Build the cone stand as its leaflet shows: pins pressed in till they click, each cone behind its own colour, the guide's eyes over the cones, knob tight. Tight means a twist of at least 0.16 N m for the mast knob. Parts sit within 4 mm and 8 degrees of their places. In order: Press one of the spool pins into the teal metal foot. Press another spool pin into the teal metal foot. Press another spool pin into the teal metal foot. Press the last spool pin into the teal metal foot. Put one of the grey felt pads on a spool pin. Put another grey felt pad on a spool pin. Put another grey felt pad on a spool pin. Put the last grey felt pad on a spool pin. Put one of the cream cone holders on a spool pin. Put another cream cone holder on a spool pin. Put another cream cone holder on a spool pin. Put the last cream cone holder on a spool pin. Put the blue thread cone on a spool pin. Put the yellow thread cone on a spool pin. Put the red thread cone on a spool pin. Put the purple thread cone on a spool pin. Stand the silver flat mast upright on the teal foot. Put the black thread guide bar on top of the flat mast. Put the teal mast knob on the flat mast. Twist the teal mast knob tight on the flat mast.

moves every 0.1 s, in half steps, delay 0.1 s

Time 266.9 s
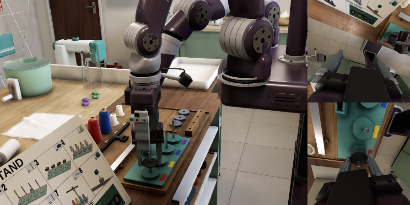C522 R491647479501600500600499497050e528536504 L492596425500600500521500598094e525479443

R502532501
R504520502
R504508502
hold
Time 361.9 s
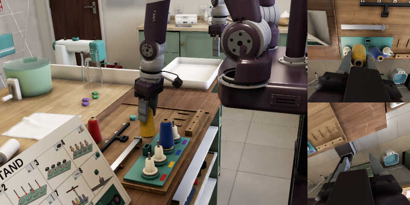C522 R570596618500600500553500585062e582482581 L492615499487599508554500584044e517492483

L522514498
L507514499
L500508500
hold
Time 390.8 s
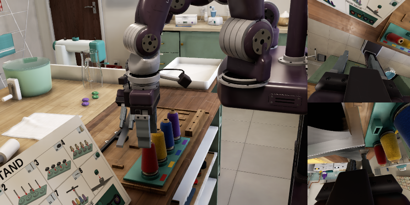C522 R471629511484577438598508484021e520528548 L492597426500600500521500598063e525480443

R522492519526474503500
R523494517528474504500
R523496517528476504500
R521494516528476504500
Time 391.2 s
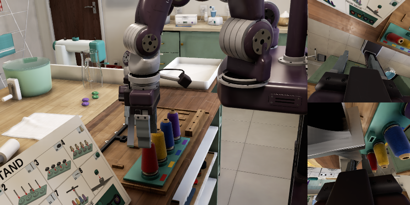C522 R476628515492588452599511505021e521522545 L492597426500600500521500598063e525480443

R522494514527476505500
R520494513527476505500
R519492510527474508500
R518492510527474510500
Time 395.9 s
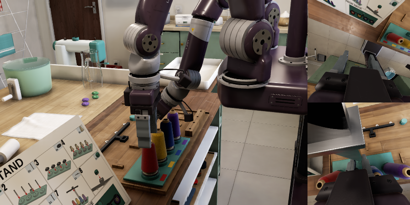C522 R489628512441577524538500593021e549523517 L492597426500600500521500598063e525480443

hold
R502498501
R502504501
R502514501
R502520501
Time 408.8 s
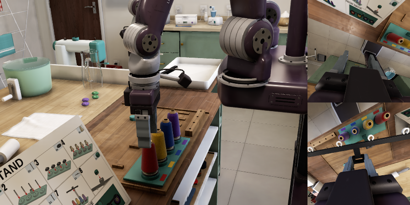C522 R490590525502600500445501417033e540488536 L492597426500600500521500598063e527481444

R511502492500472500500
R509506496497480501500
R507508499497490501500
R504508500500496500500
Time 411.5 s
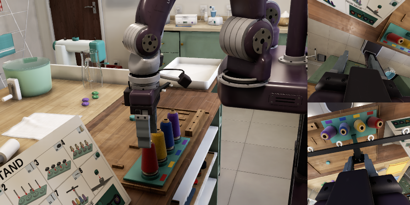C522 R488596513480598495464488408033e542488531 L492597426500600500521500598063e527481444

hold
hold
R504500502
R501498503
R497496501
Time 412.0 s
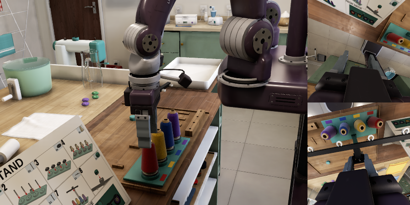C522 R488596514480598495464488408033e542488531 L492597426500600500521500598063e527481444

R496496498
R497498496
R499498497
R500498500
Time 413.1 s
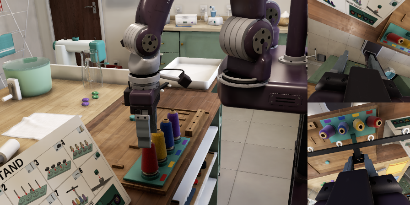C522 R487596513480598495464488408033e541489531 L492597426500600500521500598063e527481444

hold
R504502502500500496500
R504504500501500489500
R504506502504500480500
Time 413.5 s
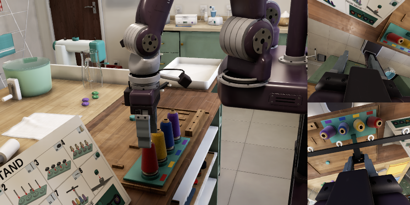C522 R487597513483598495464489407033e541489531 L492597426500600500521500598063e527481444

R505508503507500474500
R504504502505500482500
R504500502501500494500
hold
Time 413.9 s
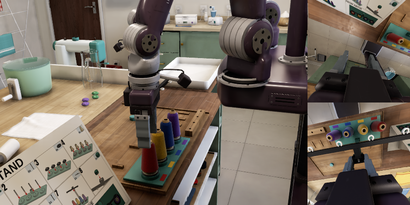C522 R487598513497600499463498407033e536493529 L491597426500600500521500598063e527481444

hold
hold
hold
R504506502500500496500
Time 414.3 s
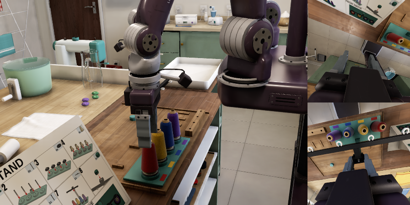C522 R487598513497600499463498407033e536493529 L492597426500600500521500598063e527481444

R505512503502500492500
R505508503501500494500
hold
hold
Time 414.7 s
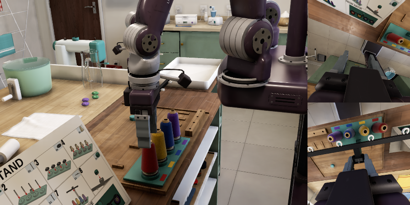C522 R487599513501600500463500407033e535495529 L492597426500600500521500598063e527481444

R505502503500500500515
hold
hold
hold
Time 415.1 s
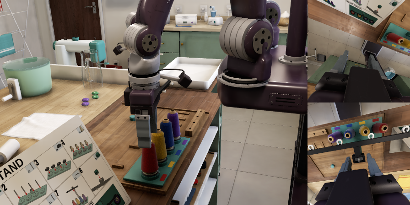C522 R488600514501600500463500407048e535495529 L492597426500600500521500598063e527481444

R503488499
R503468499
R503450504
R502442508500504500500
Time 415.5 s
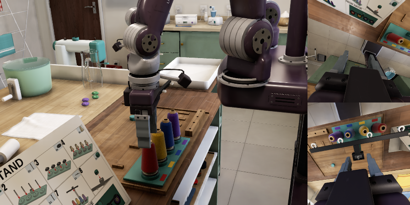C522 R487595513501600500463500407048e536494529 L492597426500600500521500598063e527481444

R500458521500512500500
R496492537500524500500
R492518548501534498500
R492530553501536498500 L501498503
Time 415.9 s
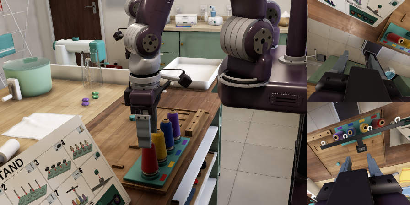C522 R487590519501600499450500413048e538490533 L492597426500600500521500598063e527481444

R494532553502534501500
R494534553502534501500
R495534552502536501500
R494534553501536503500
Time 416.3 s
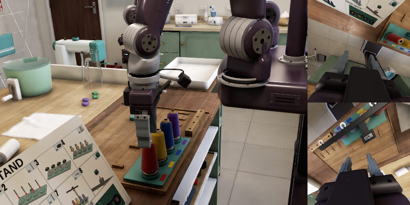C522 R484598531501600500429501430048e534493538 L492597426500600500521500598063e527481444

R494536553502534501500
R495536552500534500500
R495534552500536500500
R494534553502536501500
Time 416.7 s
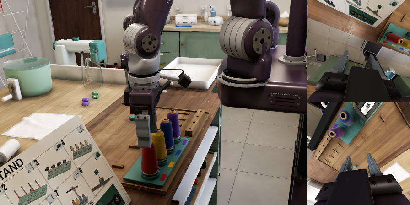C522 R482606542501600499412501452048e529499544 L492597426500600500521500598063e527481444

R494536553502534501500
R495534552501534503500
R495534552501536503500
R494534553502536501500
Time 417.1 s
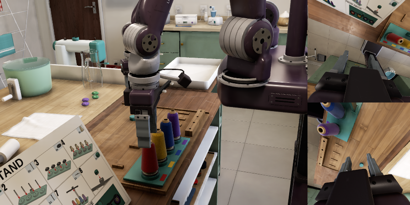C522 R480614554501600499403500477048e525505551 L492597426500600500521500598063e527481444

R492536553502534501500
R492536553502534501500
R495534552502536501500
R495534552502536501500
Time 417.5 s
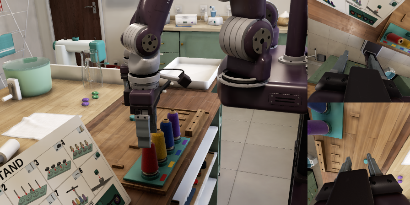C522 R477622565501600499400501505048e522512558 L492597426500600500521500598063e527481444

R493534551502534501500
R492534553502534501500
R494534553501536503500
R495536552501536503500
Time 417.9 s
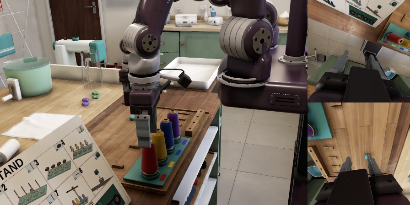C522 R475630577501600500405501532048e520521565 L492597426500600500521500598063e527481444

R495536552502534501500
R493538551502534501500
R492540548502534501500
R495540543500530500500
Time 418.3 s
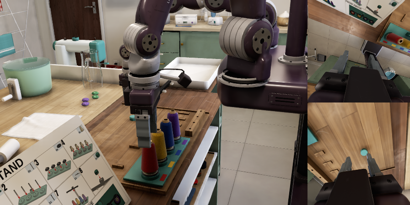C522 R473639588500600500417500556048e519531572 L492597426500600500521500598063e527481444

R496536532501522503500
R500534516
R503524504502502501500
R503514499
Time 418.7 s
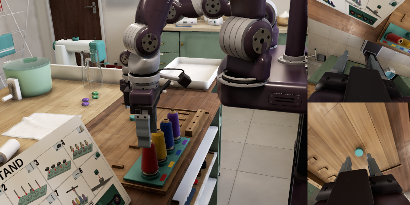C522 R472647594500600500425500567048e518542576 L492597426500600500521500598063e527481444

hold
R500500500
hold
hold
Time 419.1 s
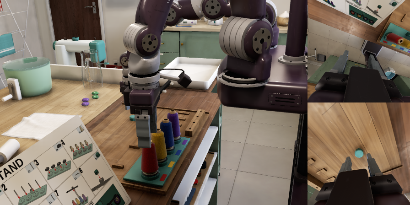C522 R471649594500600500425500567048e518544576 L492597426500600500521500598063e527481444

hold
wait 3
R502512501500500500503
R502526501
R502532501499502502500
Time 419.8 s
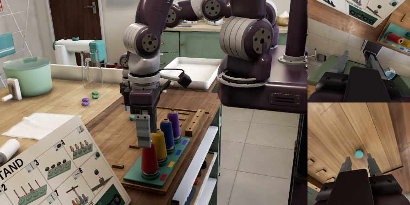C522 R471651594500600500425500567052e518545576 L492597426500600500521500598063e527481444

R502534501499502502494
R502528501
R503520499
R503510499
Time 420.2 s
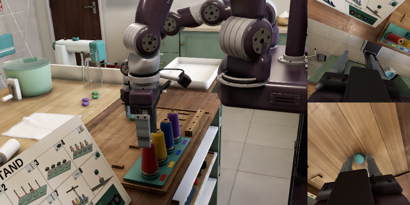C522 R471658594500600500426500567045e518553576 L492597426500600500521500598063e527481444

hold
hold
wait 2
R502498501500500500460
R502498501500500500460
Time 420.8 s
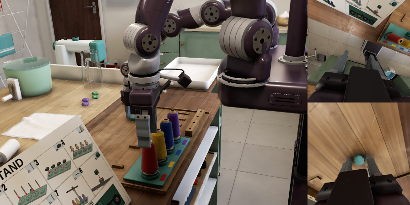C522 R471659594500600500426500567045e518554576 L492597426500600500521500598063e527481444

R502498501500500500460
R503498499500500500490
R503488499500500500490
R502474501500500500490
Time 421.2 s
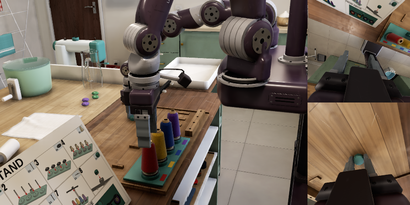C522 R471659594500600500426500567031e518554576 L492597426500600500521500598063e527481444

R502466501
R503466499
R503474499
hold
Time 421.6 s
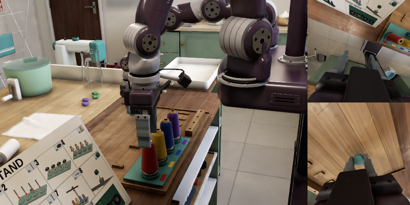C522 R471652594500600500426500567031e518548576 L492597426500600500521500598063e527481444

R502496501
hold
hold
R504482497500496500500
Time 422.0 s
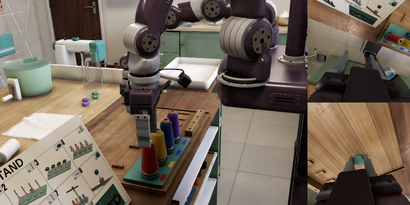C522 R471651594500600500426500567031e518547576 L492597426500600500521500598063e527481444

R507464492500492500500
R513458480500484500500
R519462469500474500500
R523462462498468499500
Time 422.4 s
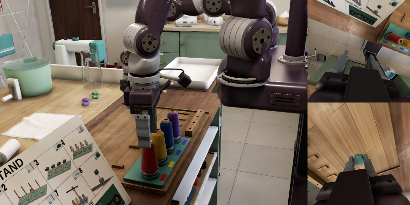C522 R473645591500600500420499560031e518539575 L492597426500600500521500598063e527481444

R524462461498466499500
R524464461498464499500
R523466458498464499500
R524466461498464499500
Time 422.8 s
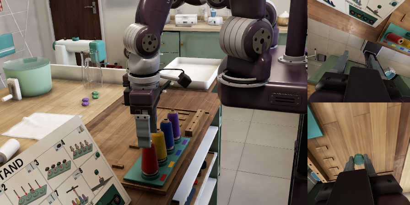C522 R478637582499600500407500537031e520527570 L492597426500600500521500598063e527481444

R524466461500464500500
R525466459499466497500e503456477 Le502500501
R522466460499466497500
R522466460498464499500
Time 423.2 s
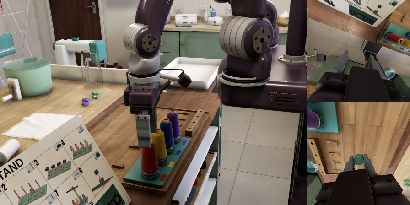C522 R483629573500600500401500511031e521517565 L492597426500600500521500598063e527481444

R520466459500464500500
R519466460500466500500
R517466459498464499500
R517466457498464499500
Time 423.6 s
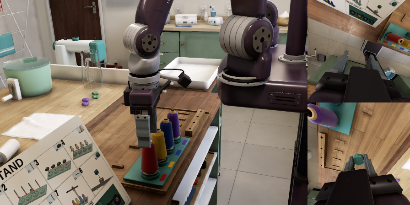C522 R487622564500600500401500483031e524509559 L492597426500600500521500598063e527481444

R516468458498466499500
R516468458498466499500
R514466458498464499500
R511466458500464500500
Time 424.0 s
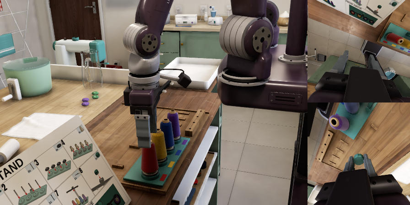C522 R490615554500600500410500457031e528502553 L492597426500600500521500598063e527481444

R512466457500464500500
R512466457498466499500
R508466456498466499500
R507468458498466499500
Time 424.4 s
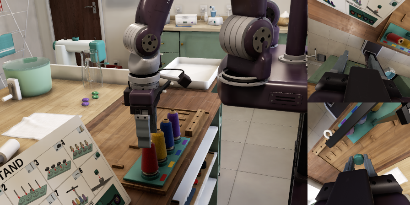C522 R492608545500600500425500434031e532496546 L492597426500600500521500598063e527481444

R508468456498466499500
R506466455500464500500
R503466456500464500500
R503466456498466499500
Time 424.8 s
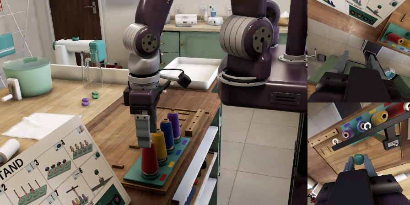C522 R493601535500600501445501416031e536491541 L492597426500600500521500598063e527481444

R504466454498466499500
R503468456497466501500
R503468456497466501500
R504468454500466500500
